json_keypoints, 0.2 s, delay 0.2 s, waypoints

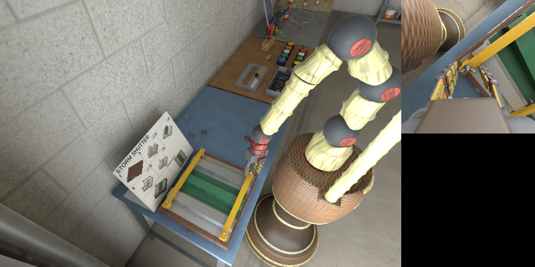R 302 160 905, 0 0 -100, 57 82 0, 57. Base. Camera 226 769 1834, 34 -57 -75, -87 -49 -3
{"arm": {"points": [302.4, 160.0, 1025.5, 280.1, 128.1, 905.6, 324.3, 191.7, 905.4]}, "base": [0.0, 0.0, 0.000]}

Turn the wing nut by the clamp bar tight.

{"arm": {"points": [301.8, 159.3, 1025.8, 306.3, 145.0, 905.8, 297.1, 173.1, 905.8]}, "base": [0.2, -0.1, 0.000]}
